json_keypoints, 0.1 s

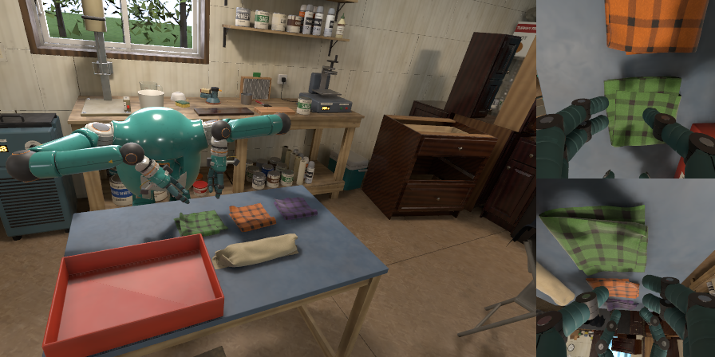R 441 35 108, 5 66 -75, -99 -4 -10, 36, tips 0 -27 146, 12 26 147, -12 26 147. L 431 155 110, 11 -8 -99, 99 1 11, 36, tips 0 27 146, 12 -26 147, -12 -26 147. Base. Camera 1376 -113 689, -79 40 -46, 40 91 11
{"right": {"points": [434.7, -44.1, 197.5, 468.7, 36.2, 110.4, 413.2, 34.2, 104.8], "thumb": [0.0, -27.0, 145.6], "index": [11.5, 25.9, 146.8], "middle": [-11.5, 25.9, 146.7]}, "left": {"points": [418.3, 164.8, 229.1, 459.6, 155.3, 113.3, 403.4, 154.5, 107.1], "thumb": [0.0, 27.4, 145.8], "index": [11.5, -26.2, 147.0], "middle": [-11.5, -26.1, 147.0]}, "base": [0.0, 0.0, 0.000]}

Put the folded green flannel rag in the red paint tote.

{"right": {"points": [455.6, -21.2, 204.3, 486.1, 48.1, 107.1, 430.2, 46.1, 104.2], "thumb": [0.0, -27.3, 145.6], "index": [11.5, 26.0, 146.7], "middle": [-11.5, 25.8, 146.7]}, "left": {"points": [435.9, 184.1, 229.6, 473.5, 175.5, 112.4, 416.9, 174.8, 108.1], "thumb": [0.0, 27.6, 145.8], "index": [11.5, -26.3, 147.0], "middle": [-11.5, -26.0, 146.9]}}
